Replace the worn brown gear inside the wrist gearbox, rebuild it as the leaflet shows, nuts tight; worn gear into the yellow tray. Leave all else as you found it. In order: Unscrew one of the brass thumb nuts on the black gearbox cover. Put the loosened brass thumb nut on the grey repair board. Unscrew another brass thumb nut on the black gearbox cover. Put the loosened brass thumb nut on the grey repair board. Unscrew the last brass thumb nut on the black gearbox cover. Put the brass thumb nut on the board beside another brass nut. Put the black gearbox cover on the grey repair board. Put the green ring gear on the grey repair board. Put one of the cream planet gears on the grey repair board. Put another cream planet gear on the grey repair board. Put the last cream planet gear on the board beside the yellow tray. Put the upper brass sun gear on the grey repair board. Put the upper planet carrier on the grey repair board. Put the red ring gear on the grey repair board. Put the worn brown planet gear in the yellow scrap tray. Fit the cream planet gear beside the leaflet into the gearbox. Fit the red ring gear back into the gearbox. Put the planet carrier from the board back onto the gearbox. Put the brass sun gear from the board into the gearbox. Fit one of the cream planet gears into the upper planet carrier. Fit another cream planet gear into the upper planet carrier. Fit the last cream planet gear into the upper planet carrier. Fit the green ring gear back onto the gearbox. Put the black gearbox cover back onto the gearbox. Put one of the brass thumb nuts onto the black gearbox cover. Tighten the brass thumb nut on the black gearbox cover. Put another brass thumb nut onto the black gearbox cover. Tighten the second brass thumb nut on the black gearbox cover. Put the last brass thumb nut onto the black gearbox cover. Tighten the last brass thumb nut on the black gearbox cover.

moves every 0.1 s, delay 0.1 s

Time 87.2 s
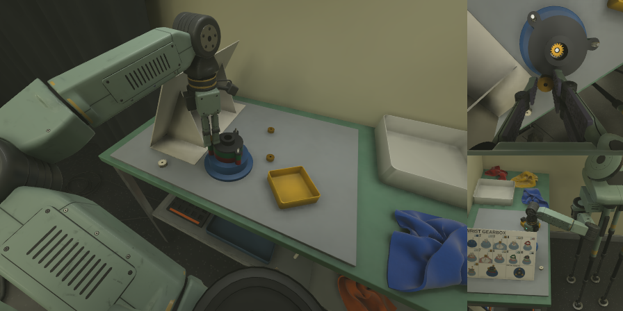C545 R480588354500600500549500413026e428548284 E518545

R500500500500519500500
R500500500500546500500
R500501501500557500500e497516508
R500500500500560500500e499508504
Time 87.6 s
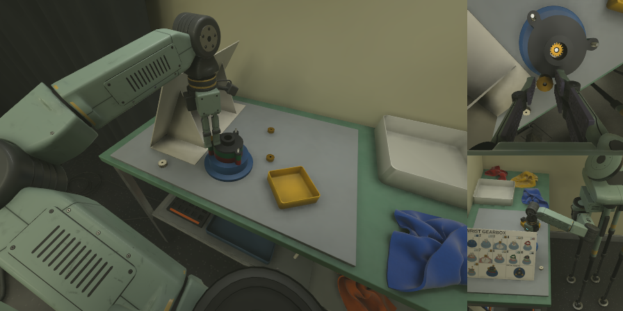C545 R480588354500600500520500402031e427553286 E518545

R501500500500560500500e501499500
R500500500500559500500e500500500
R500500500500560500500e500498499
R500500500500560500500e500499500
